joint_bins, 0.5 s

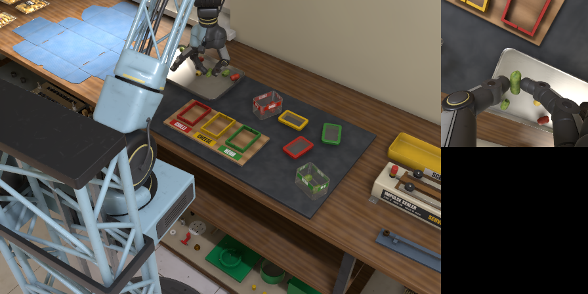R joints 0 43 21 101 -23 40 -71, 714 182 124, 1 -1 -100, -26 97 -1, 13, tips 0 -19 176, 30 117 163, 0 18 178, -30 117 164. Torso joints 488. Base. Camera -445 -563 1119, 61 37 -70, 52 -86 0

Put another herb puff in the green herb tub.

165 107 121 171 136 104 126 0 128 128 128 128 125 130 128 128 128 128 128 128 128 128 128 128
